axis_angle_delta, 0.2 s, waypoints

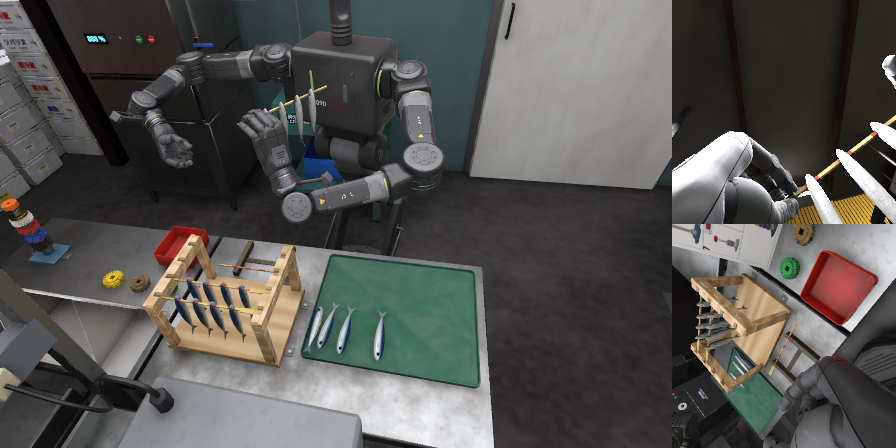R 448 -253 310, -4 100 5, 38 6 -92, 16, tips 15 25 124, 15 69 126, 6 43 74, -10 40 66, -21 39 59. L 436 22 468, -36 -91 21, 2 -23 -97, 0, tips 15 -39 124, 21 -53 125, 4 -52 124, -12 -50 121, -27 -51 109. Base. Camera 1025 599 876, -61 -40 -68, -50 87 -7

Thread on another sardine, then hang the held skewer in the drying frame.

right position: 0.0 0.0 0.0; gripper: 1.6; thumb: 0.0 0.0 0.0; index: -0.1 0.0 0.0; middle: 0.0 0.0 0.0; ring: 0.0 0.0 -0.1; little: 0.0 0.0 0.0
left position: 0.5 0.2 -0.4; rotation: 0.15 -0.04 0.99 4.5; thumb: 0.1 -2.2 -1.0; index: -0.1 1.0 -0.4; middle: 0.1 0.6 -0.3; ring: 0.1 0.6 -0.3; little: 0.0 0.0 0.0
base: 0.0 0.0 0.0
